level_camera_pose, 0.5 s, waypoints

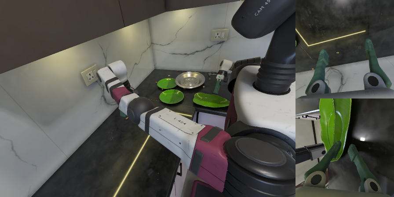R 414 603 815, -43 74 -51, 47 67 57, 21. L -162 416 526, 0 100 0, -45 0 -89, 100. Camera 642, -9 58 81, 99 15 0
R604651454457574449547567557021 L460604381500600500455500411100

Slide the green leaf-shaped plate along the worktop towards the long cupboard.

R600654449457571444542571556000 L459604381
